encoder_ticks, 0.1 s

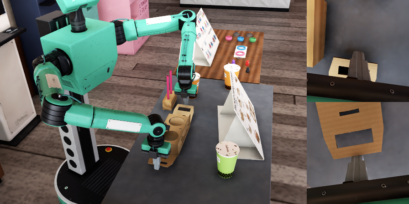R joints 97 39 -116 88 -85 70 -56, 646 -254 50, 1 -3 -100, 97 25 0, 0. L joints 98 41 -117 110 87 -79 -8, 524 236 49, -6 20 -98, 97 25 -1, 0. Torso joints 603. Base. Camera 1228 -1093 1028, -48 69 -54, 84 54 -5
3151,2489,728,3053,1077,2840,1406,0,3164,2517,713,3294,3036,1148,1954,0,603,0,0,2048

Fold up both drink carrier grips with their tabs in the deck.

3162,2492,751,3063,1114,2853,1401,0,3184,2539,737,3310,3066,1183,1942,0,603,0,0,2048
